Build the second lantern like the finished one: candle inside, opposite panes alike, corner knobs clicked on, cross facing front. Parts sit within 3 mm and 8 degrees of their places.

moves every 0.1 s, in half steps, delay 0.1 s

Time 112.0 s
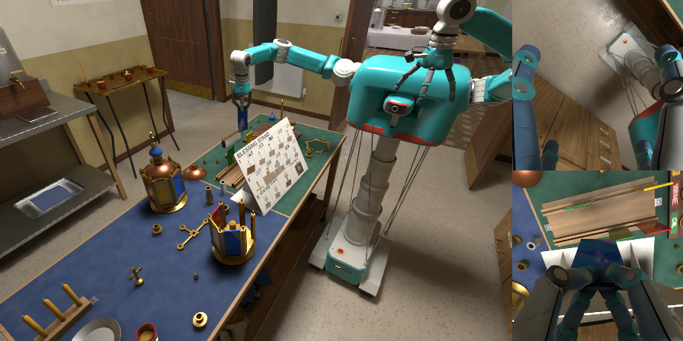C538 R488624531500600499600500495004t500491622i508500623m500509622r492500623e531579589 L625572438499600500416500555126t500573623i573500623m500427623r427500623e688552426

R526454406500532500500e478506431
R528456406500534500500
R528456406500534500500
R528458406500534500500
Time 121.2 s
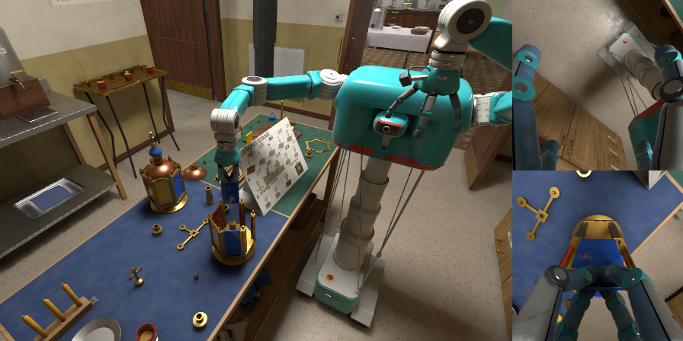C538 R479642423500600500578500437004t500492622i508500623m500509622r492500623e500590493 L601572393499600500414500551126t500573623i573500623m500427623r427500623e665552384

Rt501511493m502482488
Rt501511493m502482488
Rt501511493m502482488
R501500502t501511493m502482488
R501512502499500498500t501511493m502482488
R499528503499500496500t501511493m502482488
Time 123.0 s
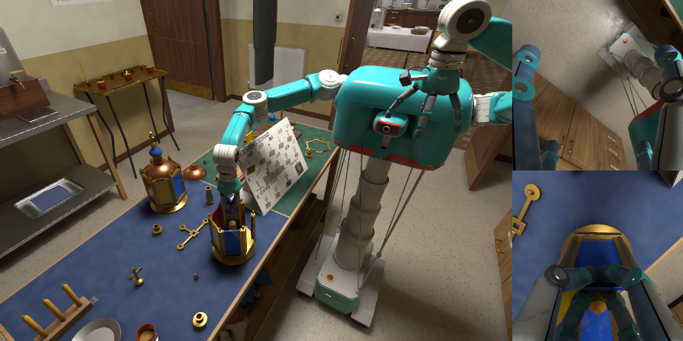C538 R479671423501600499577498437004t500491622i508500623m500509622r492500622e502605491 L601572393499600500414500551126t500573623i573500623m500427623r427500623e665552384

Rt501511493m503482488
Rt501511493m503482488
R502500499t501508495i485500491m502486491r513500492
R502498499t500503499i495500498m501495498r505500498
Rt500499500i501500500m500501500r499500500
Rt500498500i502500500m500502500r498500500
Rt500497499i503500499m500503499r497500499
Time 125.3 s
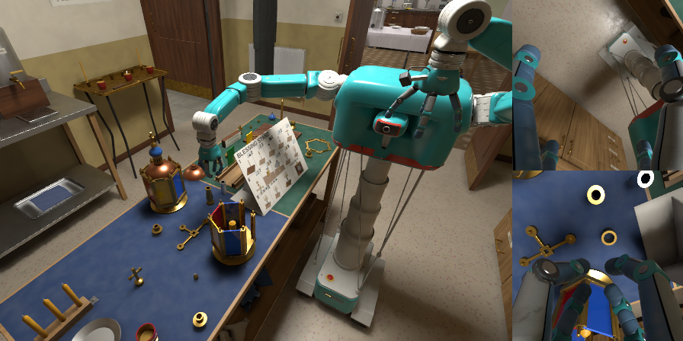C538 R459658457501600499598499481025t500481623i519500623m500519623r482500623e496594518 L601572393499600500414500551126t500573623i573500623m500427623r427500623e665552384

R512502598500464500500
R519502600500464500500
R526500595500466500500
R527500586502470499500
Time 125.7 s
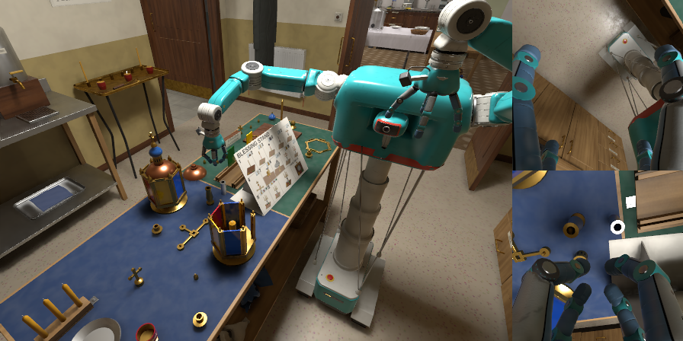C538 R460659478500600500600500508025t500481623i519500623m500519623r482500623e499588537 L601572393499600500414500551126t500573623i573500623m500427623r427500623e665552384

R523500566502476499500
R517500543500484500500
R509500522
hold
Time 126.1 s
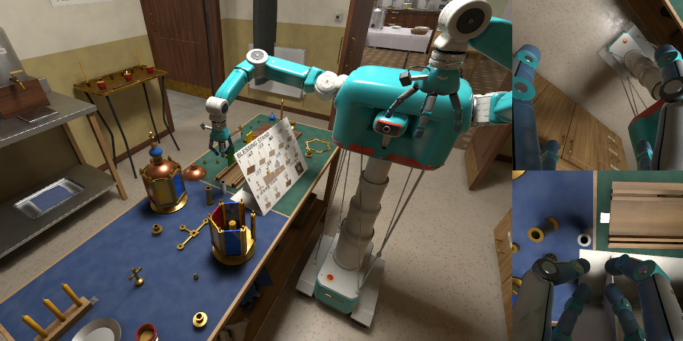C538 R465659493500600500596500527025t500481623i519500623m500519623r482500623e504579549 L601572393499600500414500551126t500573623i573500623m500427623r427500623e665552384

R501498502
hold
hold
hold
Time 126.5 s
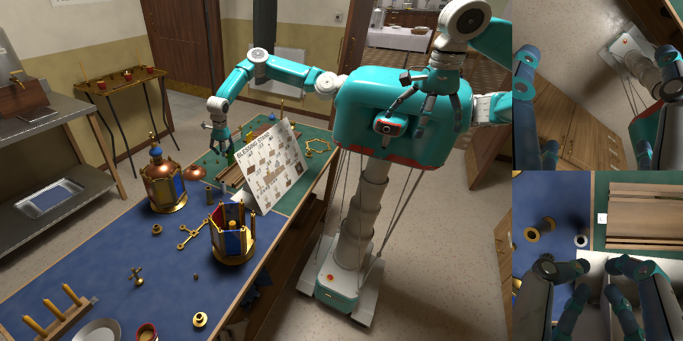C538 R465659493500600500596500527025t500481623i519500623m500519623r482500623e504579549 L601572393499600500414500551126t500573623i573500623m500427623r427500623e665552384

R500498500
hold
hold
hold
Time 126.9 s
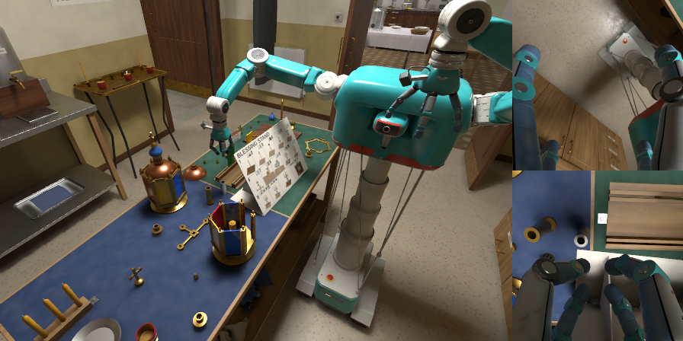C538 R465660493500600500596500527025t500481623i519500623m500519623r482500623e504580549 L601572393499600500414500551126t500573623i573500623m500427623r427500623e665552384

B497500500
B490500500
B479500499
B468500498
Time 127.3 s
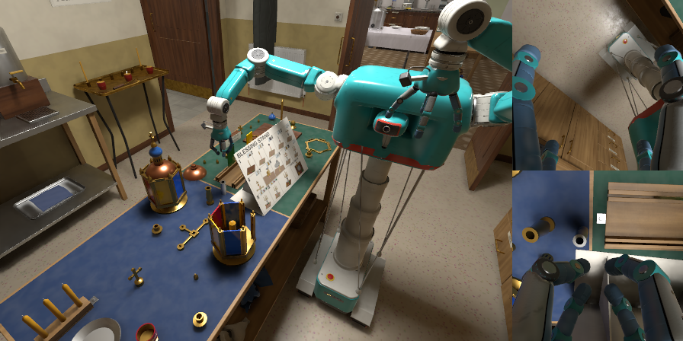C538 R466660495500600500596500527025t500481623i519500623m500519623r482500623e507580553 L602573395499600500414500551126t500573623i573500623m500427623r427500623e667552388

B459500498
B449500498
B442500497
B438500496
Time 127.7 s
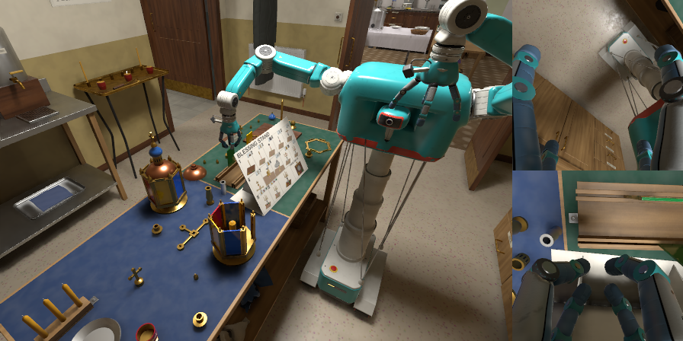C538 R475660510500600500596500526025t500481623i519500623m500519623r482500623e515579566 L610572410499600500414500552126t500573623i573500623m500427623r427500623e675552401

B435500496
B434500496
B435500496
B438500496
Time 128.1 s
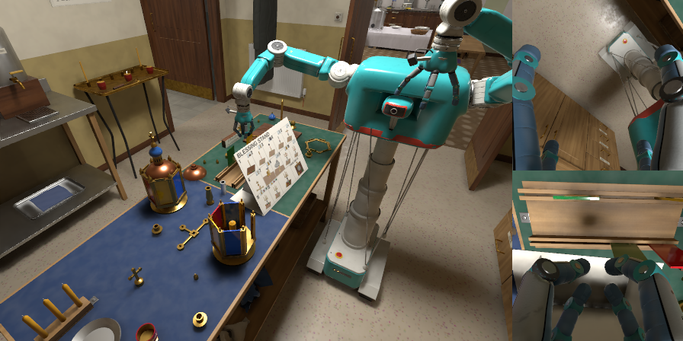C538 R492659539500600500597500526025t500481623i519500623m500519623r482500623e533579597 L626572437499600500415500552126t500573623i573500623m500427623r427500623e692552430

B444500496
B452500496
B461500497
B471500497
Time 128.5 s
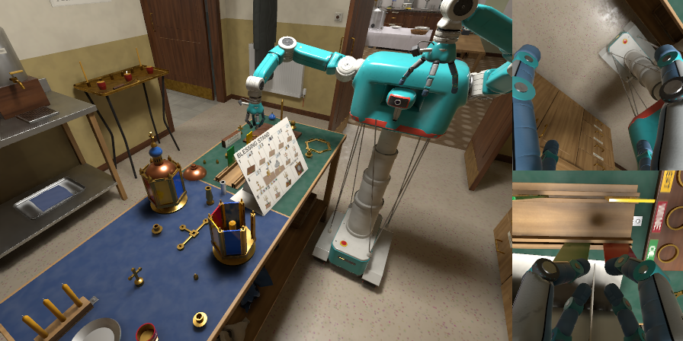C538 R504659560500600500597500525025t500481623i519500623m500519623r482500623e545580615 L638572457499600499415500553126t500573623i573500623m500427623r427500623e702552448

B482500497
hold
hold
hold
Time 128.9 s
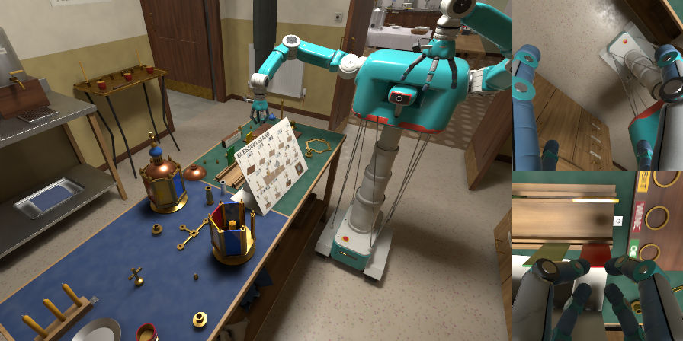C538 R507659566500600500597500525025t500481623i519500623m500519623r482500623e548580620 L641572462499600499415500553126t500573623i573500623m500427623r427500623e704552452

hold
hold
hold
hold
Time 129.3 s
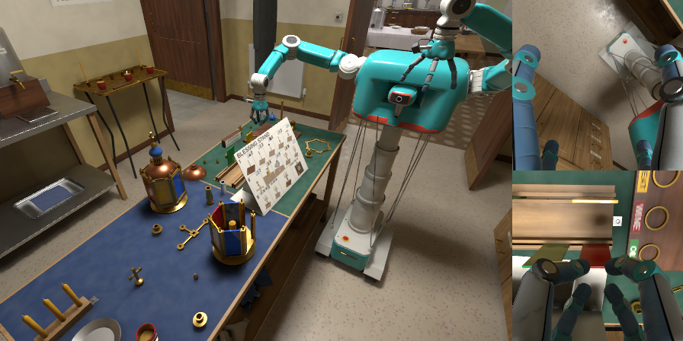C538 R507659566500600500597500524025t500481623i519500623m500519623r482500623e548580620 L641572462499600500416500554126t500573623i573500623m500427623r427500623e704552451

hold
hold
hold
R510510494
